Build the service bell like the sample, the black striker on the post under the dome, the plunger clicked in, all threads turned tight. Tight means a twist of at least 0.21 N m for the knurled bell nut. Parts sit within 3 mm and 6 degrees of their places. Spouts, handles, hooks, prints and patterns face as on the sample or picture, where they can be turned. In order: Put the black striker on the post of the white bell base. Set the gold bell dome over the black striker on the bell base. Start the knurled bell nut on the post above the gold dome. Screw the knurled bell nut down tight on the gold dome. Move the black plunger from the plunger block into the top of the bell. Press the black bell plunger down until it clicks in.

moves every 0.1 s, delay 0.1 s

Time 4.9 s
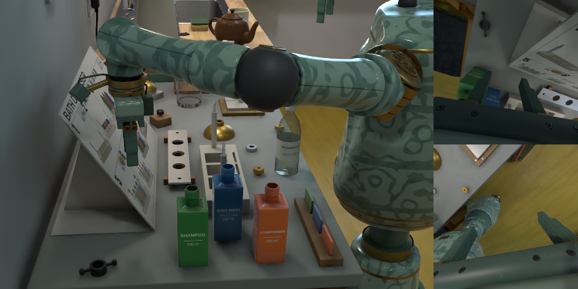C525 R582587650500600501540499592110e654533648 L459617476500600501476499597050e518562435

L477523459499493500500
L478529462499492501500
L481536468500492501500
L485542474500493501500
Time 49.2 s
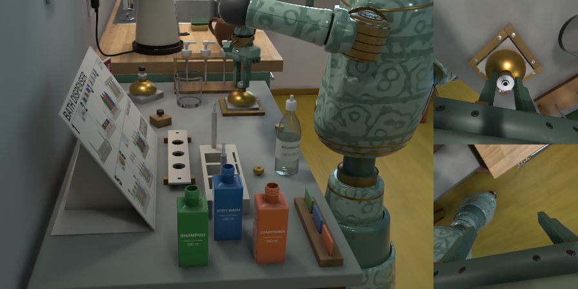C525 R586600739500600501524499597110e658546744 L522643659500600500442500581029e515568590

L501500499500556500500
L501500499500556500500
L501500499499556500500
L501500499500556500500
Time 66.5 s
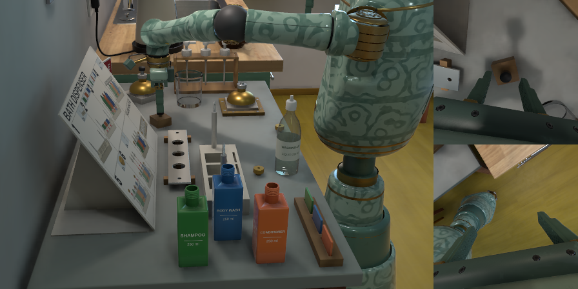C525 R586600739500600501524499597110e658546744 L460650625500600500488500599050e511576578

L500508500
L500503500500500501500
hold
hold
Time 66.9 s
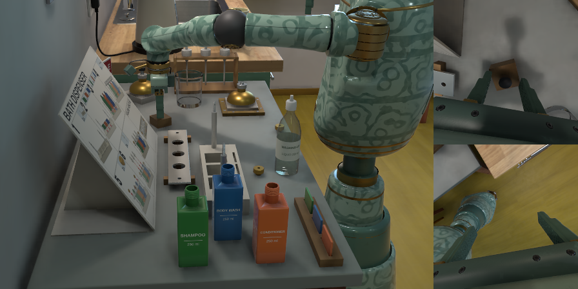C525 R586600739500600501524499597110e658546744 L460654625499600500488500599050e511579578

L501499500500500500460
L501499500500500500460
L500499499500500500460
L500499499500500500479
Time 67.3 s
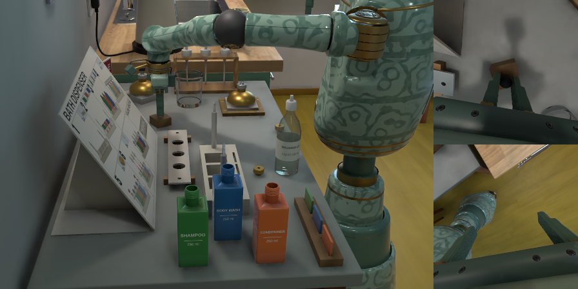C525 R586600739500600501524499597110e658546744 L460654625499600500488500599021e511579578

hold
hold
hold
L500500500
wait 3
L501493500
L501485500
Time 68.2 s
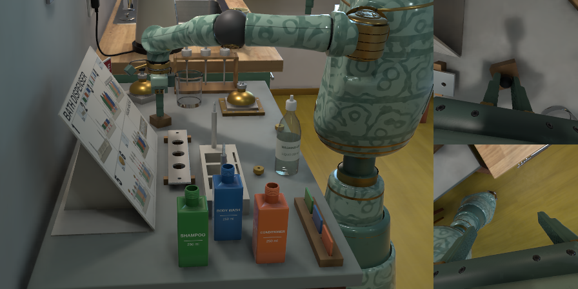C525 R586600739500600501524499597110e658546744 L460653625499600500488500599020e511579578

L501478500
L506475503
L519476510
L533479518
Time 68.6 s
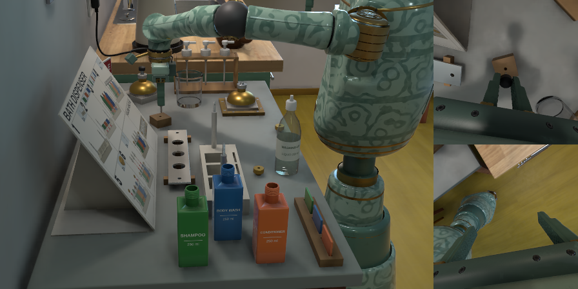C525 R586600739500600501524499597110e658546744 L462644626499600500488500599020e512573577

L542483523
L547486525
L549488526
L548488526
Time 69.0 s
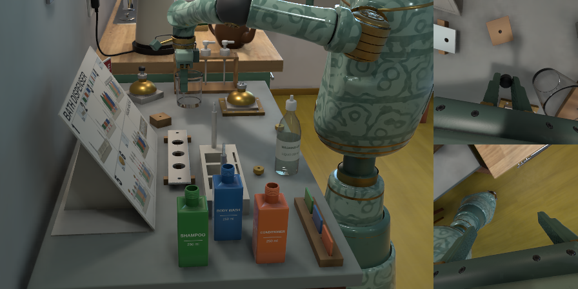C525 R586600739500600501524499597110e658546744 L480637636499600500488500599020e513565574

L547488526
L548489526
L548488526
L547488526
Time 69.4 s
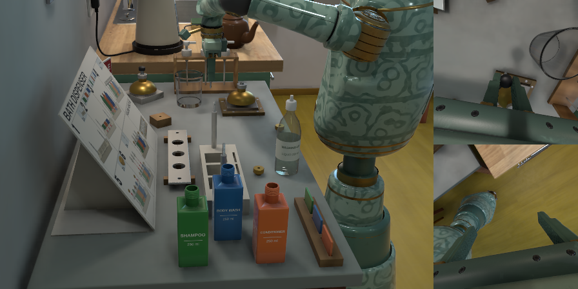C525 R586600739500600501524499597110e658546744 L500632647499600500488500599020e514559578

L544489525
L541490523
L532492517
L520495510
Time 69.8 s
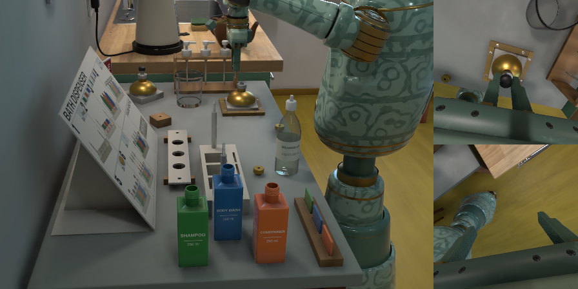C525 R586600739500600501524499597110e658546744 L519628657499600500488500599020e517556587

L509498505
L502499501
hold
hold
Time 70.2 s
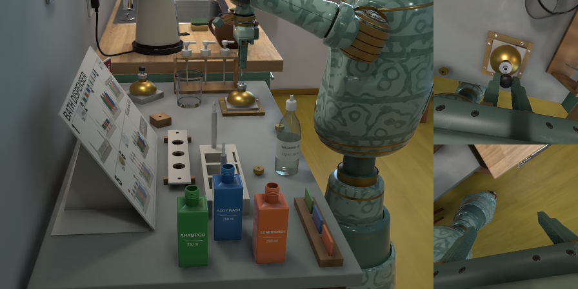C525 R586600739500600501524499597110e658546744 L522627659499600500488500599020e518555589

L500505500501499500500
L500511500
L500512499
L501511499
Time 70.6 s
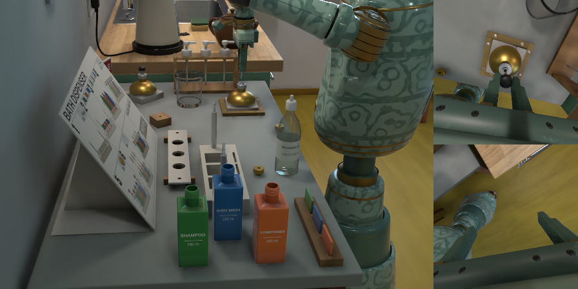C525 R586600739500600501524499597110e658546744 L522630659499600501487499599020e518556589

L501511500
L501511500
L500511499
L500511499
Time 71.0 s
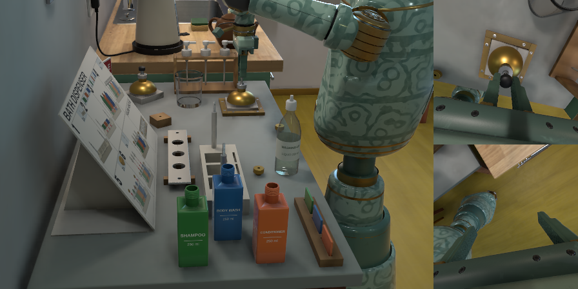C525 R586600739500600501524499597110e658546744 L522635659499600501487499599020e517559590

L500510500
L500510500
L500510500
L500513499
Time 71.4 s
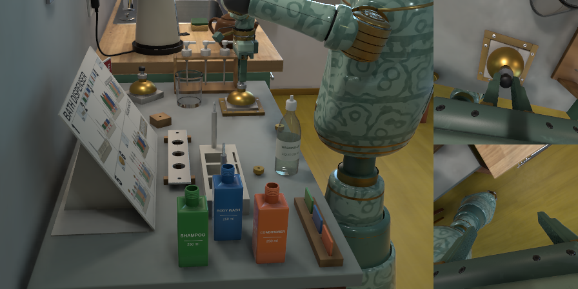C525 R586600739500600501524499597110e658546744 L522638659499600501487499599020e516561590

hold
L500513499
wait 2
L500509499
L500505499
L500501499
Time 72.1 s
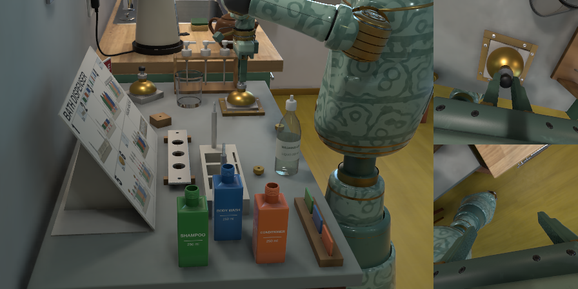C525 R586600739500600501524499597110e658546744 L522638659499600502487498599020e516561590

L500498499
L500497499
hold
hold
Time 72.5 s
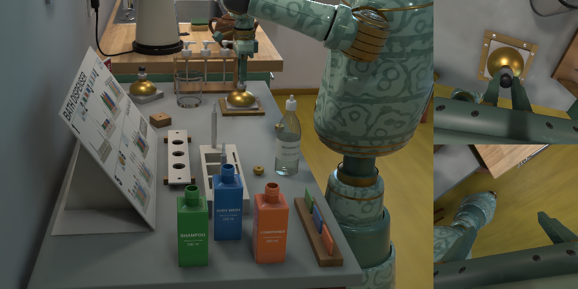C525 R586600739500600501524499597110e658546744 L522637659500600501488499599020e516561590

hold
L500495500
L500490500
L500483500
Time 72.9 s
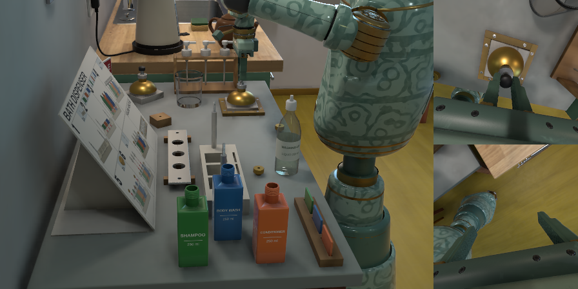C525 R586600739500600501524499597110e658546744 L522636659500600501487499599020e516560590

L500478500
L500481499
L500487499
L501494500
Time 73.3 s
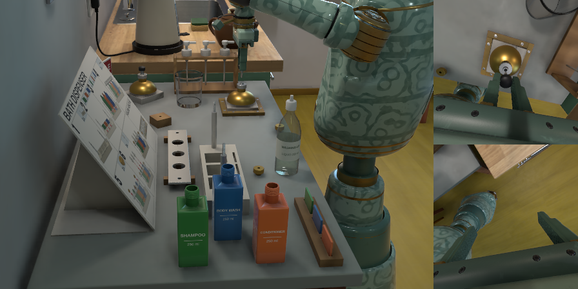C525 R586600739500600501524499597110e658546744 L522628659499600501487499599020e518556589

hold
hold
L500499500
L500500499
L500505499
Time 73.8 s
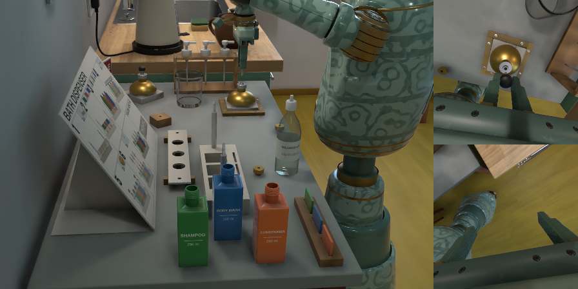C525 R586600739500600501524499597110e658546744 L522627659499600501488499599020e518555589

L500510500
L500511500
L500511500
L501510499
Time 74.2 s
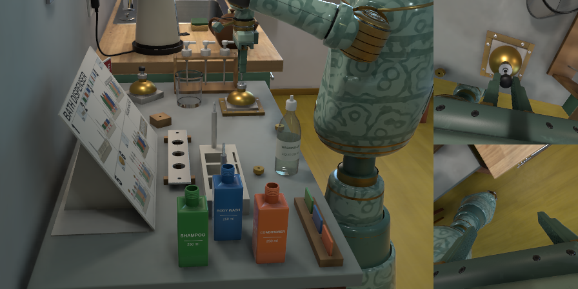C525 R586600739500600501524499597110e658546744 L522631659499600501488499599020e517557589

L500508499
L500509500
L500511500
L500511500
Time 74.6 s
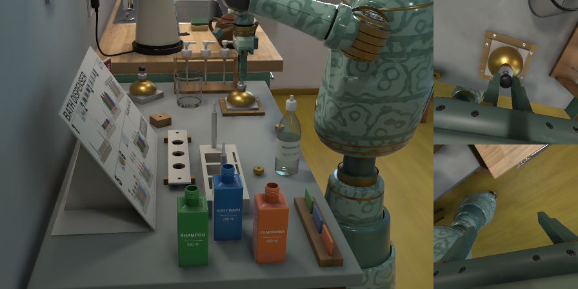C525 R586600739500600501524499597110e658546744 L522635659500600501487499599020e517559590

L500508500
L501504499
hold
hold
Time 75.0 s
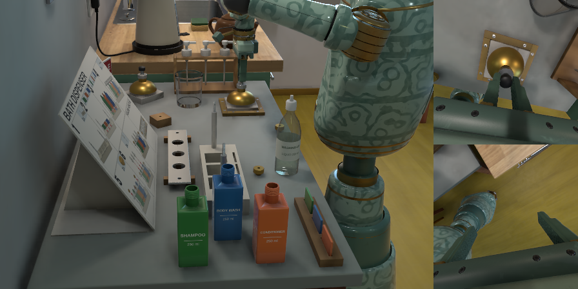C525 R586600739500600501524499597110e658546744 L522638659499600501487499599020e516561590

L500502499499500499500
hold
hold
L500500499
L500499499
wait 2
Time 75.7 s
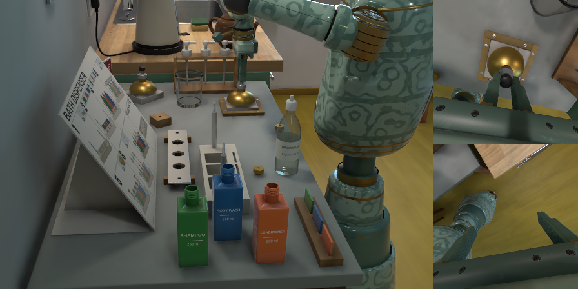C525 R586600739500600501524499597110e658546744 L522638659500600500488500599020e516561590

hold
L500499500500500500529
hold
hold
hold
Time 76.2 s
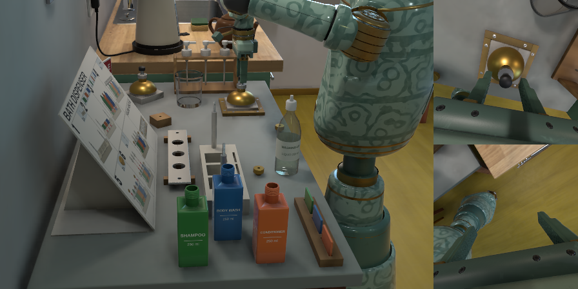C525 R586600739500600501524499597110e658546744 L522638659500600500487500599049e516561590

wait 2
L501500500500500500460
L501500500500500500460
L500500499500500500460
L500500499
hold
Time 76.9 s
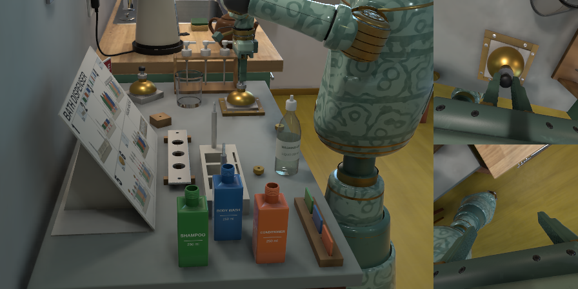C525 R586600739500600501524499597110e658546744 L522638659500600500487500599020e516561590

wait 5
L500501500
hold
hold
L500504500
L500507499
L500510499
L500513499
L500516499
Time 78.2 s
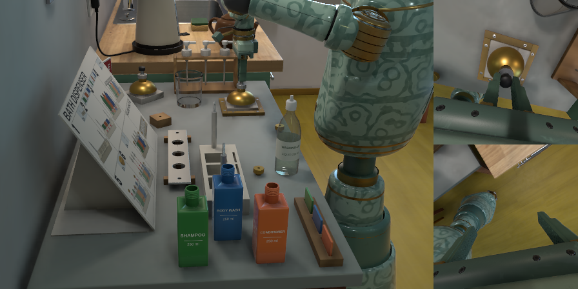C525 R586600739500600501524499597110e658546744 L522638659500600501487499599020e516561590

L500518499
L500518499
hold
hold
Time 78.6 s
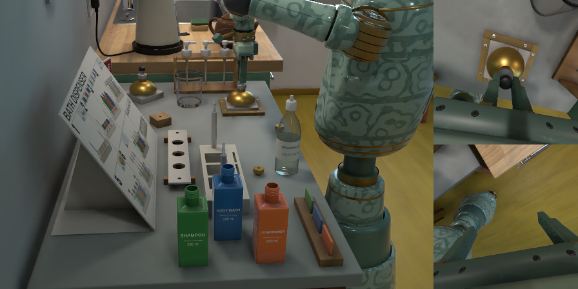C525 R586600739500600501524499597110e658546744 L522639659500600501487499599021e516562591

hold
L500510499
L500506499
L500503499
L500500499
L500499499
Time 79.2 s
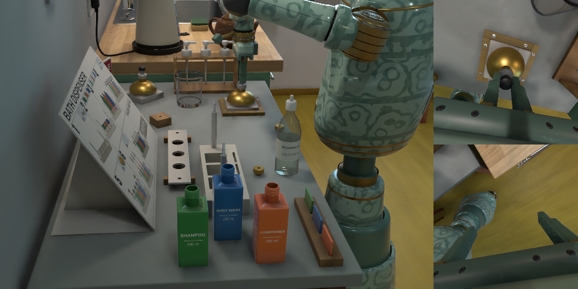C525 R586600739500600501524499597110e658546744 L522639659500600501488499599020e516562591

hold
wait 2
L500500500500500500529
hold
hold
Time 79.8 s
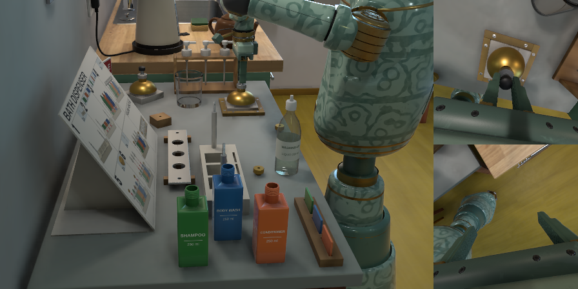C525 R586600739500600501524499597110e658546744 L522639659500600500487500599035e516562591

hold
L501499499
L501494499
L500489500
L500487500
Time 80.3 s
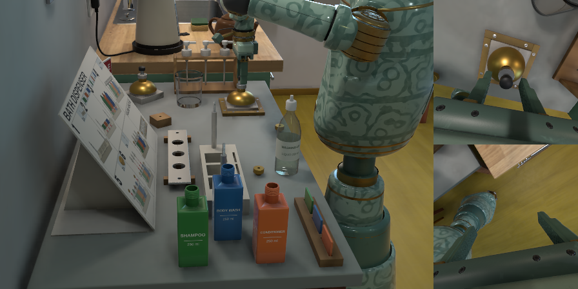C525 R586600739500600501524499597110e658546744 L522638659500600500487500599049e516561590

L500488500
L500492500
hold
hold
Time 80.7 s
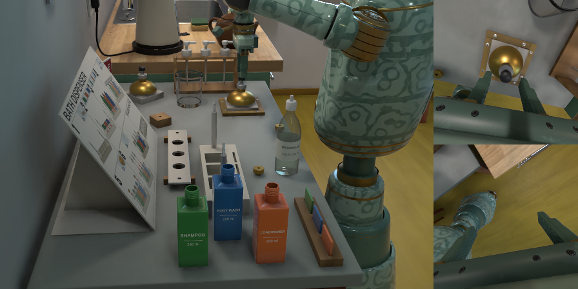C525 R586600739500600501524499597110e658546744 L522633659500600500488500599049e517558590

L500500499500500500460
L500500499500500500460
L500500500500500500460
L501500500500500500487
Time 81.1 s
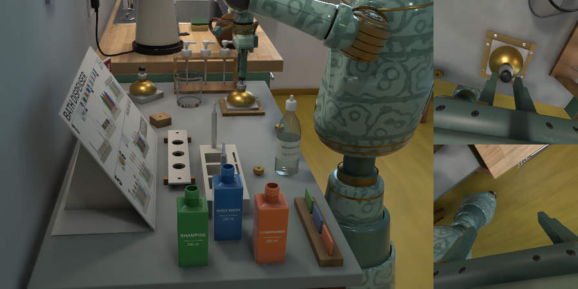C525 R586600739500600501524499597110e658546744 L522633659500600500488500599014e517558590

L501501500
L500503500
L500505500
L500507499
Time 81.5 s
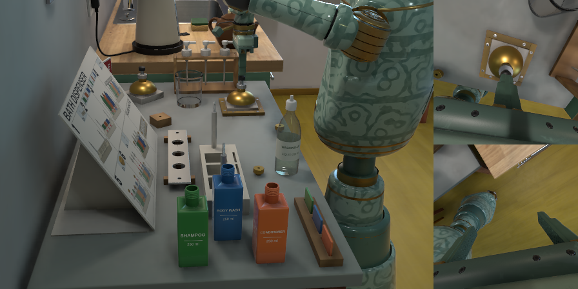C525 R586600739500600501524499597110e658546744 L522634659500600500488500599000e517559590

L500508499
L500512499
L500515499
L500518499
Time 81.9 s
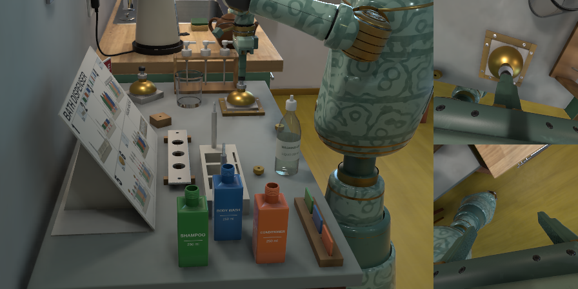C525 R586600739499600501524499597110e658546744 L522635659500600501487499599000e517559590

L500520499
L500520499
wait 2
L500514499
L500507499
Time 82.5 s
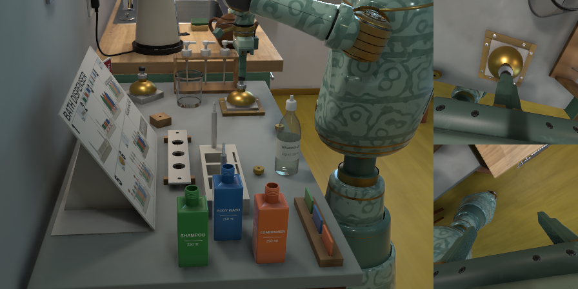C525 R586600738499600501524499597110e658546744 L522635659499600501487499599000e517559590

L500501499
L500496499500500500540
L500495499500500500540
L501496500500500500540
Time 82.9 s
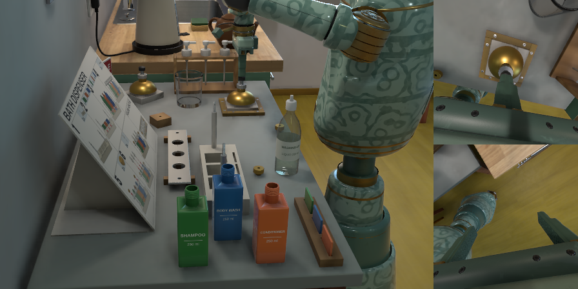C525 R586600739500600501524499597110e658546744 L522634659500600500487500599006e517559590

L501499500500500500513
L500500500
L500504500
L500509499
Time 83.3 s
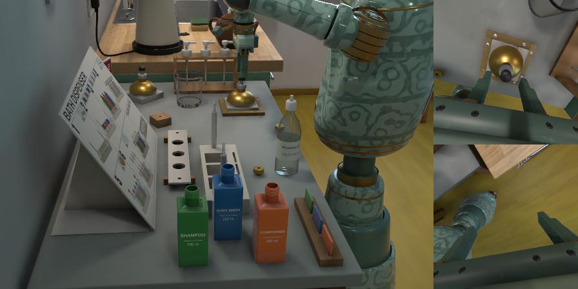C525 R586600739500600501524499597110e658546744 L522633659500600500488500599050e517558590

L500511499
L500510500
L500506500
hold
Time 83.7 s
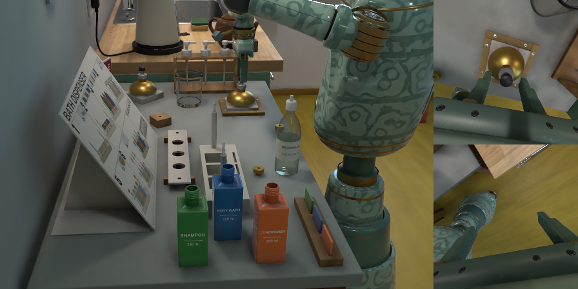C525 R586600739500600501524499597110e658546744 L522638659500600500487500599050e516561590

hold
L501500500500500500460
L500500500500500500460
L500500500500500500462
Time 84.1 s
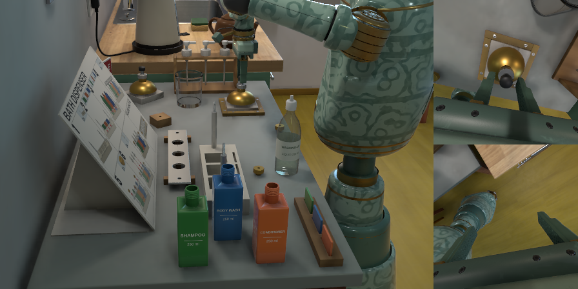C525 R586600739500600501524499597110e658546744 L522638659500600500488500599024e516561590

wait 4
L500499500
hold
hold
hold
L500500499500500500529
hold
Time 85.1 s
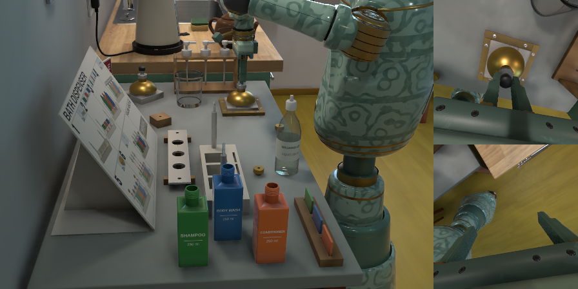C525 R586600739500600501524499597110e658546744 L522638659500600500487500599021e516561591

hold
hold
L501499500
L501492500
L500483500
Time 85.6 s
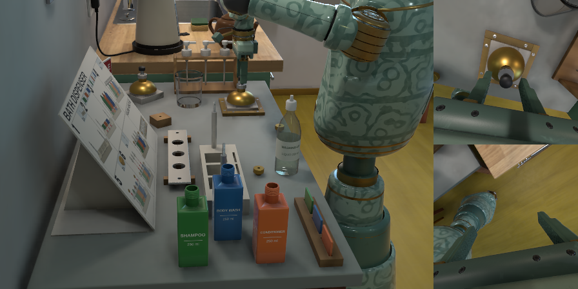C525 R586600739500600501524499597110e658546744 L522638659500600500487500599049e516561590

L500470500
L500458500
L500452500
L500454500
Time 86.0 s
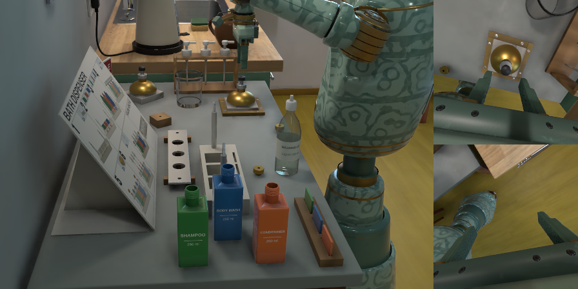C525 R586600739500600501524499597110e658546744 L522623659500600501487499599049e518554589

L500466500
L500479500
L500490500
hold
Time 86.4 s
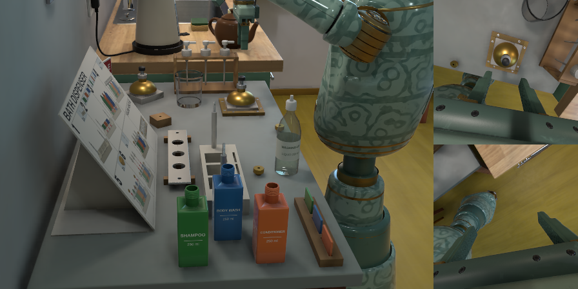C525 R586600739500600501524499597110e658546744 L522610659500600501487499599049e521546587

hold
hold
hold
hold
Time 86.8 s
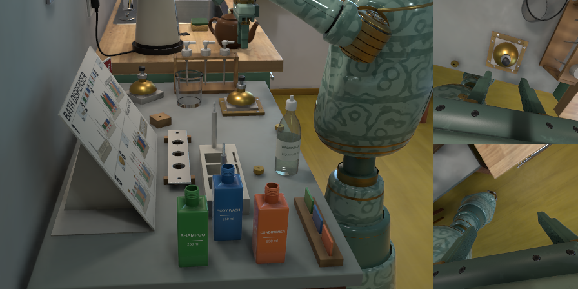C525 R586600739500600501524499597110e658546744 L522610659500600500488500599049e522546587

hold
hold
hold
hold
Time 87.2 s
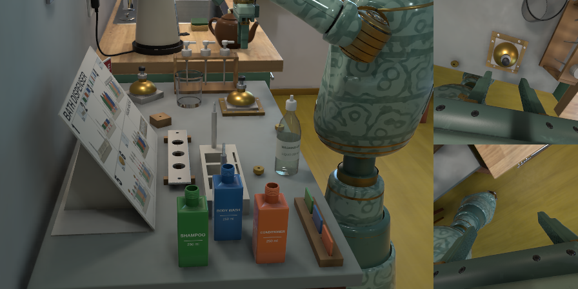C525 R586600739500600501524499597110e658546744 L522610659500600500488500599049e522546587

done
